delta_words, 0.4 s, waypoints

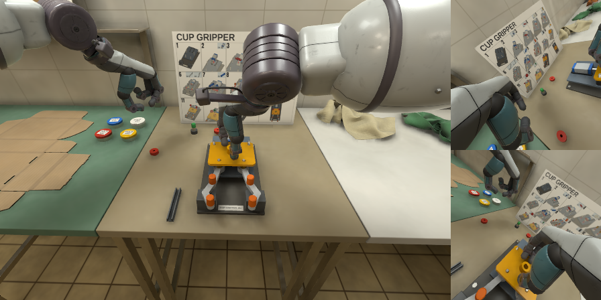R 16 300 421, -2 100 2, -20 -3 98, 33, tips 21 31 153, 34 85 154, 9 84 154. L -232 267 563, 0 100 0, -52 0 -85, 8, tips 24 -38 133, 26 -78 136, 8 -54 93. Base. Camera 391, 0 60 80, 100 0 0

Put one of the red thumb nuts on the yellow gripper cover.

R left 1 up 13 away 3 open 3t500498500i500502501m500503500 L right 0 tipaway 0 close 1t500501500i500500500m500500500 B500500500
